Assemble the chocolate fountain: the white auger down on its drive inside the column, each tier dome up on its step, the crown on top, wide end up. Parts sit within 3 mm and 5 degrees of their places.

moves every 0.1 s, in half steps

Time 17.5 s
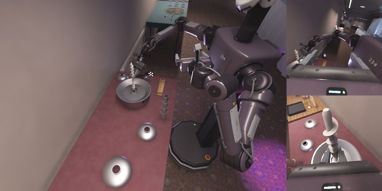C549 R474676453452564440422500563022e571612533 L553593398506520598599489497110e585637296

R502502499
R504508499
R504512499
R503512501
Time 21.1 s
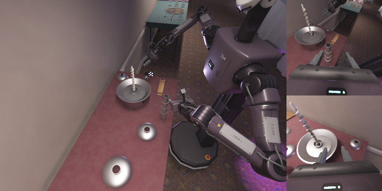C549 R496676497425561476469499595045e608598541 L545663385490556582599495516071e613638288

R534506579499534503500 L486610488482492502500
R534506579499534504500 L485608494480492502500
R537510581501534504500 L487596500482492502500
R537508581499536503500 L490580501485494501500
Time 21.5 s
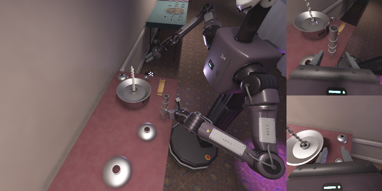C549 R502677513420560494492499600045e617594540 L542683384485565574598498521071e613643291

R537506581499534503500 L492558502490496501500
R538506578499532503500e527492493 L496534501494496502500
R535504569501530502500 L500516500
R529502558501526504500
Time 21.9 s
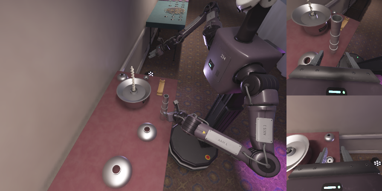C549 R510679531420558516519500598045e623591539 L540693384483569571597500523071e613646293

R522502541501520502500
R513500527500512500500
R506498513500506500500
L501498497
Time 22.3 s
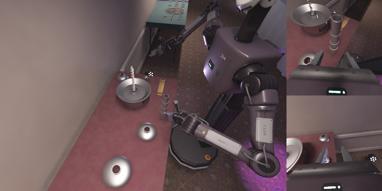C549 R513679537421558522527500596045e625590538 L540692384483569571597500523071e613646293

hold
hold
hold
hold
L504498499
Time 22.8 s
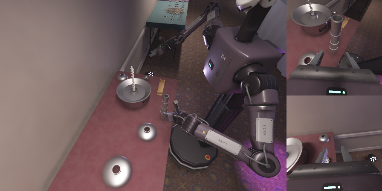C549 R513679537421558522527500596045e625590538 L540692384483569571597500523071e613646293

hold
L503498497
hold
hold
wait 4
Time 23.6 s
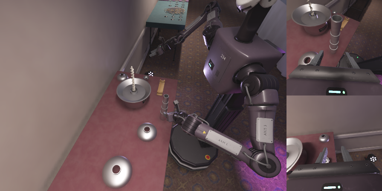C549 R513679537421558522527500596045e625590538 L540692384483569571597500523071e613646293

L502502506500500500488
L498504513e492518515
L495508523
L493512532
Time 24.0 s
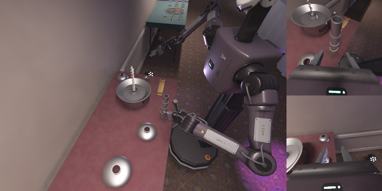C549 R513679537421558522527500596045e624590538 L539693387483569571597500523070e612649296

L493514542
L490516547
L489518550
L488516548498500501500
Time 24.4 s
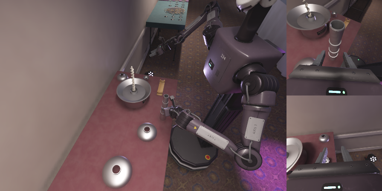C549 R513679537421558522527500596045e624590538 L537697398483569571597500523059e606656302

L491514543
L493512538
L495510529
L496506520
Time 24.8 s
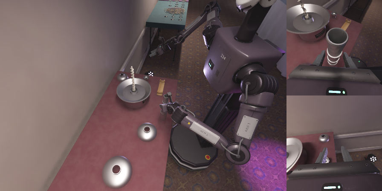C549 R513680537421558522527500596045e624590538 L535700406483569570597500523059e601660309

L499504511
L502502506
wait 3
L501498497500500500460
L501498497500500500460
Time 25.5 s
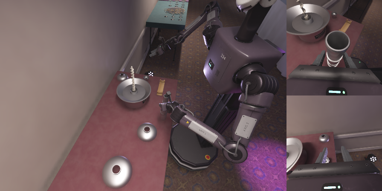C549 R513679537421558522527500596045e624590538 L534701409483569570597500523059e600661310

L502500499500500500460
hold
L501498497500500500460
L501498497500500500490
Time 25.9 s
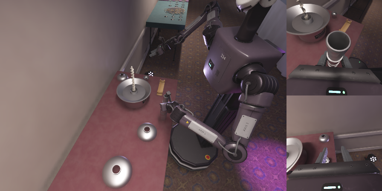C549 R513679537421558522527500596045e624590538 L534701409483569570597500523041e600661310

L503498497501500502490
L503498497501500502490
hold
L502498499
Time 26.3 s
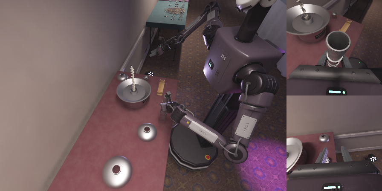C549 R513679537421558522527500596045e624590538 L534701409483569570597500523041e601661310

hold
hold
hold
L501488497
L501474497
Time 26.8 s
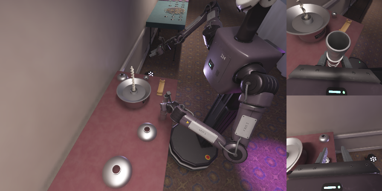C549 R513679537421558522527500596045e624590538 L534701409483570570597500523041e600661310

L502450499
L501432497e479494500
L501418497
L502410499e459474490
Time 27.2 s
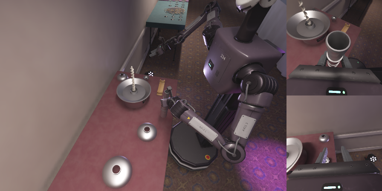C549 R513679537421558522527500596045e625590538 L534688408483570570597500523041e596659309

L502416499e454462481
L501430497e460460481
L501448497e470468486
L502466499e480476490
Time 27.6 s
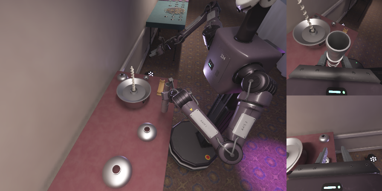C549 R513679537421558522527500596045e625590538 L534673409483570570597500523041e587651306

L504482499e490488495
Le497496499
hold
hold
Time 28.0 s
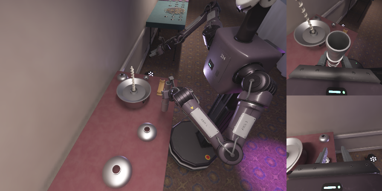C549 R513679537421558522527500596045e625590538 L534671409483569570597500523041e587649305

L496486501e484486497
L488472508502496499500e470474497
L476452516500492500500e452468507
L468436525501492502500e438458516
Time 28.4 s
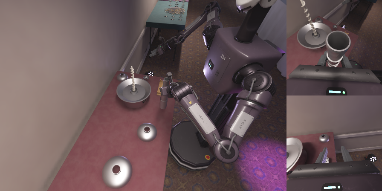C549 R513679537421558522527500596045e625590538 L530664412481569569596500527041e580645305

L461420534501490502500e427444522
L454412538501486502500e421432530
L450408539503486501500e425422535
L448410542503486501500e432414537
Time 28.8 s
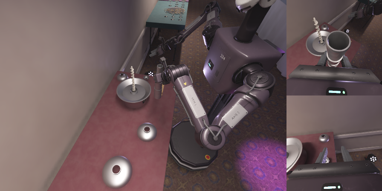C549 R513680537421558522527500596045e625590538 L519646421475569567593499536041e564630311

L447410543501486502500e438412543
L447410543501486502500e448412546
L445412543501486502500e456412552
L443416544501486502500e463424560
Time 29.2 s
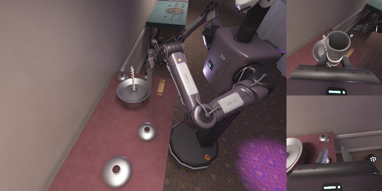C549 R513679537421558522527500596045e625590538 L506627431467570564589500546041e552610322

L442416548501486502500
L440422549503486501500e477424571
L438426549503486501500e486418572
L434430551501486502500e491426583
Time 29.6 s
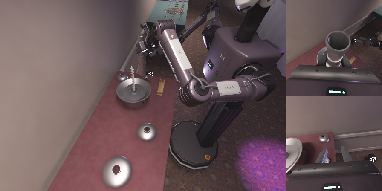C549 R513680537421558522527500596045e625590538 L491611443461570560584499555041e546594337

L433444553501486502500e495444590
L433462553501486502500e501454594
L443482544501488502500
R503498497 L454496534501492502500
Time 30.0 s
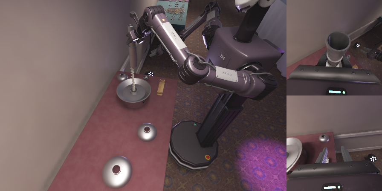C549 R513680537421558522527500596045e625590538 L477605455455570556578500562041e546583356

L472506517503494501500
L489508506
L499506496
L503498495500500500500
